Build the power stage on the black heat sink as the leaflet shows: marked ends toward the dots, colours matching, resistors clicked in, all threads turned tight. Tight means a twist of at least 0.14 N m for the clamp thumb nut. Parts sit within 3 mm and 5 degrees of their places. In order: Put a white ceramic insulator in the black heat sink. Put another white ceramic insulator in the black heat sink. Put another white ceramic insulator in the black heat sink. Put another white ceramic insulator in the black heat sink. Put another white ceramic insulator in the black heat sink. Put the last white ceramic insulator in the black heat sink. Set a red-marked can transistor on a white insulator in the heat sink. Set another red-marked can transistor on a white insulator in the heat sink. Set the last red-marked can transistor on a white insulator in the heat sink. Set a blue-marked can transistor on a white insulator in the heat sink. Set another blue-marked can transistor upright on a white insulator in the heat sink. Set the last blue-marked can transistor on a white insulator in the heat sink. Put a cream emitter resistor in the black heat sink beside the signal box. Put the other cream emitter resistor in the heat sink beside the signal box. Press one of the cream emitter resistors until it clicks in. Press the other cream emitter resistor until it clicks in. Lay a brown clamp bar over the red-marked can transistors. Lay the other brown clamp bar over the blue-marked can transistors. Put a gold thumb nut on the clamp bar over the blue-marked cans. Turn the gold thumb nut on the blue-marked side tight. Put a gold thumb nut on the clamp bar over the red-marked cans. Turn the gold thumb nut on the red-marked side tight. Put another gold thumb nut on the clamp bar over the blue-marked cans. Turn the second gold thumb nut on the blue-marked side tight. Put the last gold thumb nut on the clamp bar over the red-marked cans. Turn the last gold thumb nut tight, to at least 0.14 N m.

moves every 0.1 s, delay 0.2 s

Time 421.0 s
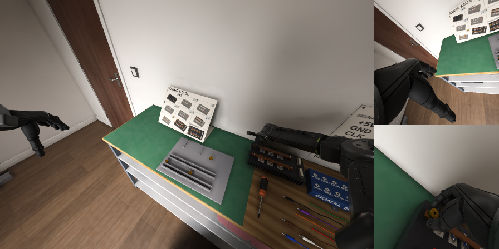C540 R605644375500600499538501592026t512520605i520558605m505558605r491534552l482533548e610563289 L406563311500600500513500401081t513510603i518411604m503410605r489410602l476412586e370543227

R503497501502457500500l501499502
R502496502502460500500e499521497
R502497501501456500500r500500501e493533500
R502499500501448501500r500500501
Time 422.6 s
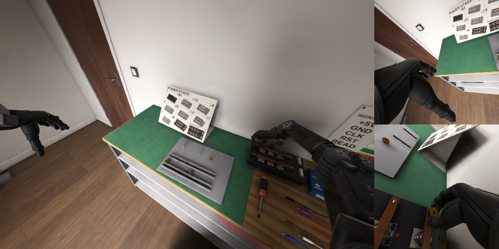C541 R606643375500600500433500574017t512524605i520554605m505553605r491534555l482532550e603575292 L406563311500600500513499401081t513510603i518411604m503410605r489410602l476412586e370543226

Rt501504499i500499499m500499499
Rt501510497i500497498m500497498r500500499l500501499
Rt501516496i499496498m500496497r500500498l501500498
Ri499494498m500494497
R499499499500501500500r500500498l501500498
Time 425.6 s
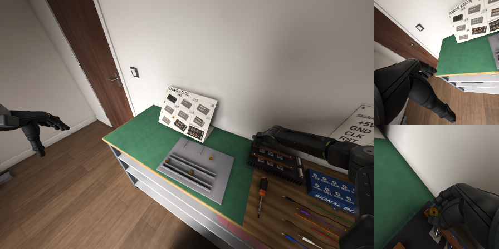C541 R605644375500600500529500596012t511526604i520551605m505551605r492536547l482535543e611564287 L406564311500600500513500401081t513510603i518411604m503410605r489410602l476412586e370543227

R499498500501524500500
R499498500501525500500
R499498500501518500500
hold
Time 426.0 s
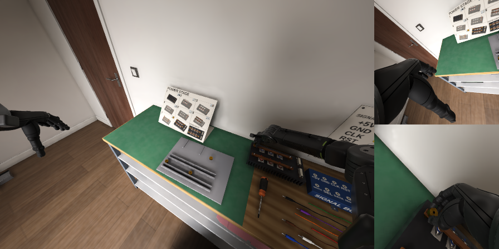C541 R605644375500600500546500589012t511526604i521551605m505551605r492536547l482535543e610565288 L406564311500600500513500401081t513510603i518411604m503410605r489410602l476412586e370543227

R499498500500504500500
hold
R499498500500501500500t509525490
hold
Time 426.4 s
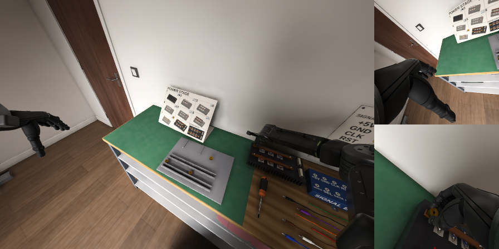C541 R605644375500600500557500582012t510526604i521551605m505551605r492536547l482535543e609566289 L406564311500600500513500401081t513510603i518411604m503410605r489410602l476412586e370543227

hold
R499498500500509500500
R499498500500518500500
R499498500500524500500t510526489
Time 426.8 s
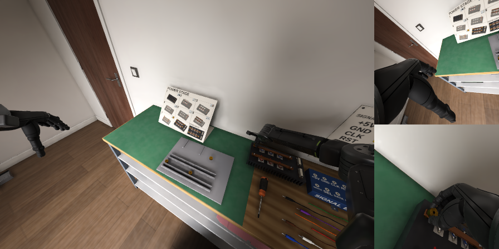C541 R605644375500600500557500582012t511526604i521551605m505551605r492536547l482535543e609566290 L406564311500600500513500401081t513510603i518411604m503410605r489410602l476412586e370543227

R499498500500525500500
R499498500500519500500
hold
hold
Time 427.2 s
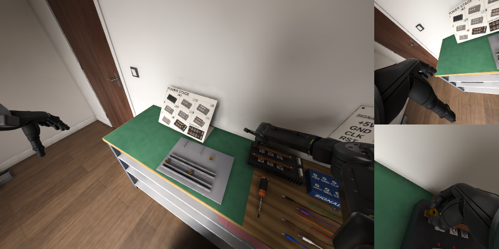C541 R605644375500600500576500565012t511526604i521551605m505551605r492536547l482535543e605567293 L406564311500600500513500401081t513510603i518411604m503410605r489410602l476412586e370543227

hold
hold
Rt502521491i497490496r500501500
R500498498500505500500t501524490i497489496m500487493
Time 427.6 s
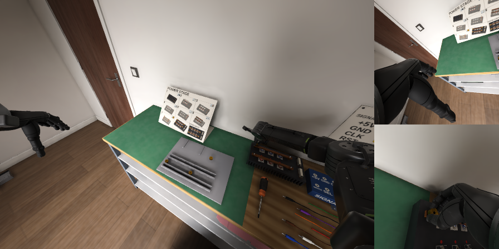C541 R605644375500600500580500560011t518527604i520550604m504551605r492536547l482535543e605568293 L406564311500600500513500401081t513510603i518411604m503410605r489410602l476412586e370543226

R500498498500513500500
R500498498500521499500t500524490i498489496e485501514
R500499498500525499500
R501498498500522499500
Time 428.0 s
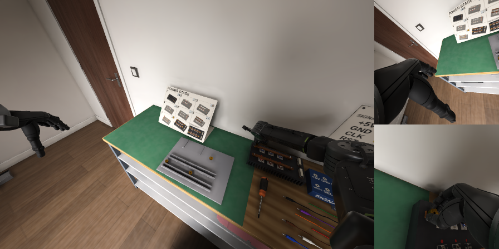C541 R605644375500600500584500554011t517527604i519550605m505552605r492536547l482535543e603568295 L406564311500600500513500401081t513510603i518411604m503410605r489410602l476412586e370544226

R501498497500514500500
hold
hold
hold
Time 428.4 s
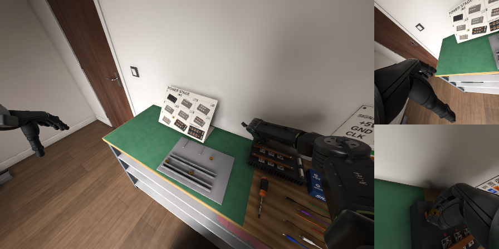C541 R605643374500600500594500534012t514527604i519550605m505553605r492537547l482535543e599568298 L406563311500600499513499401081t513510603i518411604m503410605r489410602l476412586e371543226

Rt502524490i498490496
R501499498500502500500
R501499497500510500500
R501498497500518500500
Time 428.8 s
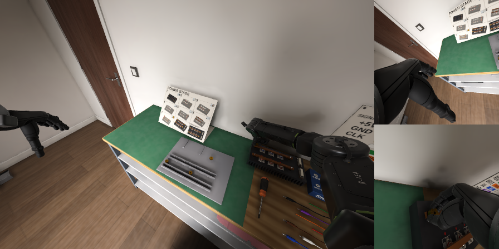C541 R605643374500600500595500533012t514527604i519550605m505553605r492537547l482535543e599568298 L406563311500600500513499401081t513510603i518411604m503410605r489410602l476412586e371543226

R501498497500516500500
R501499496500510500500
hold
hold
